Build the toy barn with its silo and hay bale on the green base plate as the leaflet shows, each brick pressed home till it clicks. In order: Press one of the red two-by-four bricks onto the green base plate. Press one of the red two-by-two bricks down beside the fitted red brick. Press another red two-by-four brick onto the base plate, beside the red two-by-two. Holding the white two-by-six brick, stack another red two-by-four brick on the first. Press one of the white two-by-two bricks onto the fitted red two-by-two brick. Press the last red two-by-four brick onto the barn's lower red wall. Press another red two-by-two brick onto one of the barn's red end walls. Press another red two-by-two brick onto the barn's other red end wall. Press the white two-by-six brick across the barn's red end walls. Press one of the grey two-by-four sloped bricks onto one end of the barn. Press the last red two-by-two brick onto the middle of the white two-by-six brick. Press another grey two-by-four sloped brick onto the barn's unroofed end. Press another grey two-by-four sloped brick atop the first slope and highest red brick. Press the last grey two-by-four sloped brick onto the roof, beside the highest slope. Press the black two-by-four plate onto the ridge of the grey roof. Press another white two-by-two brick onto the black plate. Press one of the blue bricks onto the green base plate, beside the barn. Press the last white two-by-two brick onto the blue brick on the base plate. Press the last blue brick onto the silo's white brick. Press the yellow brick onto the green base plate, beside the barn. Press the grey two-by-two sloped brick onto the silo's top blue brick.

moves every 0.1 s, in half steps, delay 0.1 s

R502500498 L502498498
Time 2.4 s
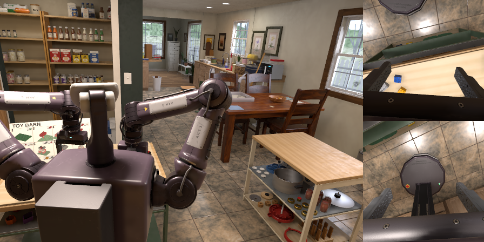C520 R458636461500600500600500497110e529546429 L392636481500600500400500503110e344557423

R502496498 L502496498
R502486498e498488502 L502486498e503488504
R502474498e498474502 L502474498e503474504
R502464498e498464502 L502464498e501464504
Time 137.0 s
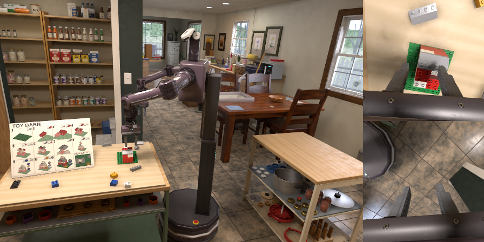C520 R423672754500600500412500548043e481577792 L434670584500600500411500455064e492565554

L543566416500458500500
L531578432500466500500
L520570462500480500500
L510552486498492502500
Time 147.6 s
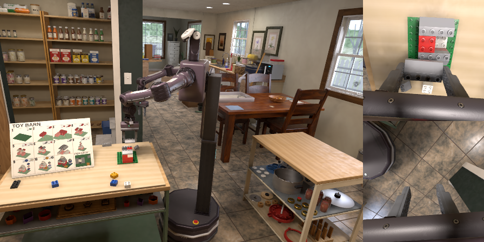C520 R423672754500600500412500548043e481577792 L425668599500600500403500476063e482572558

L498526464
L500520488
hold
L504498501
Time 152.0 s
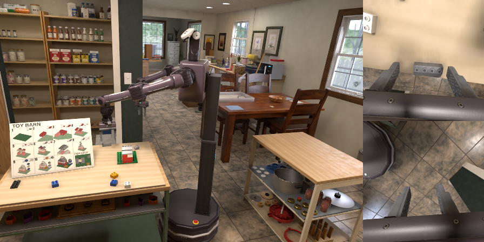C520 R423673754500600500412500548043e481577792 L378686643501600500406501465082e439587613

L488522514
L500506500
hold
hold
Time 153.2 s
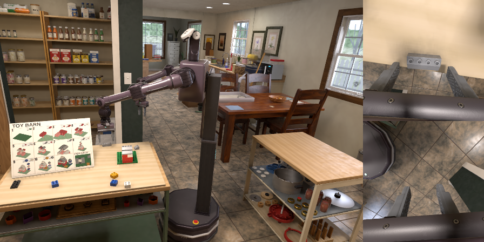C520 R423672754500600500412500548043e481577792 L376689645500600500407500464082e439589619

L506514499
L506528497
L506528497
L506522499500500502460
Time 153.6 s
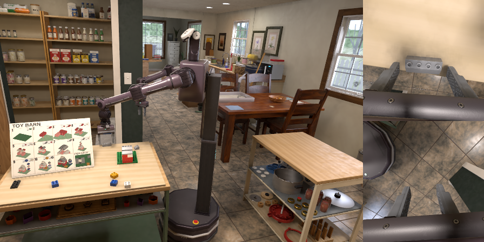C520 R423673754500600500412500548043e481577792 L376694645501600500407501464082e439592623

L506510499500500502460
L506500499500500500460
hold
hold
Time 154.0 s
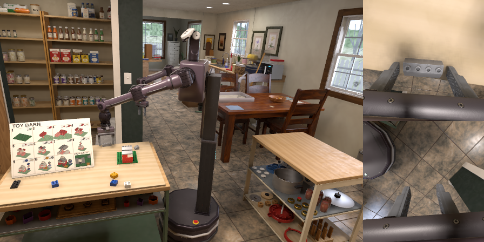C520 R423673754500600500412500548043e481577792 L376696645500600500407500465075e439593625

L508498499500500502460
L508498499500500502460
L508498497500500500490
L508494497500500500490
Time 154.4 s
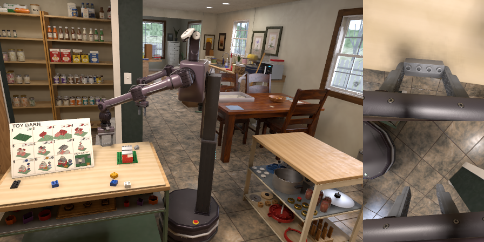C520 R423672754500600500412500548043e481577792 L376696645500600500406500465063e439593623

L508474499500500500490
L511452494
L530444475
L549446453500502500500
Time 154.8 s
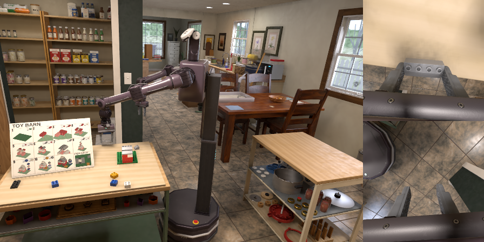C520 R423673755500600500412500548043e481577792 L378688643499600500406499465063e440589611

L565450439500504498500
L575456429500506498500
L581460424502506500500
L584462421502506498500
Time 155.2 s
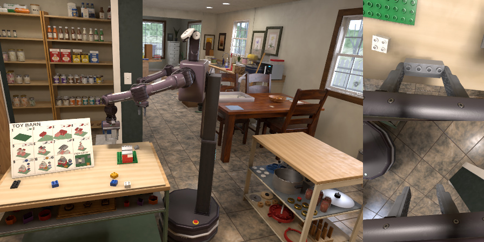C520 R423672754500600500412500548043e481577792 L394678628499600500405499468063e450583585

L584462421500504498500
L584464421500504498500
L582466422500506498500
L579468424500506500500
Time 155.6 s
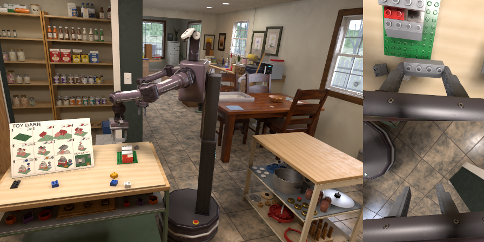C520 R423672754500600500412500548043e481577792 L412670610500600500404500472063e467577566

L567480438500504500500
L548498460
L525506480500502498500
L509504494
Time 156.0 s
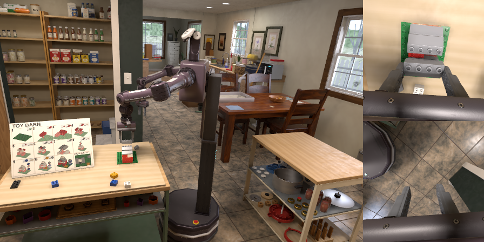C520 R423672754500600500412500548043e481577792 L423668600500600500403500474063e478573559

hold
L502498502
hold
hold
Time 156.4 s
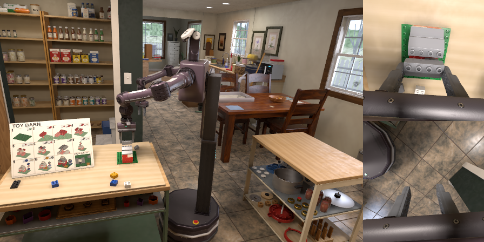C520 R423673754500600500412500548043e481577792 L423668600500600500403500475063e479573559

hold
hold
L500498502
hold
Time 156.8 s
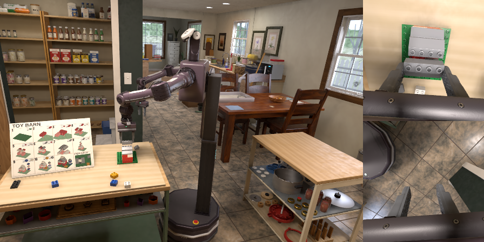C520 R423672754500600500412500548043e481577792 L422668600500600500403500474063e479573559

hold
hold
L502508500
L500520500
L500520500
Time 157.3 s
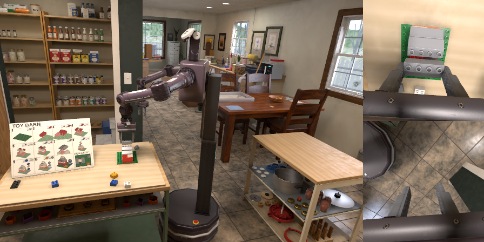C520 R423672754500600500412500548043e481577792 L422670599500600500403500474063e478574560

L502514500
L504510499
L504506501
L502502502
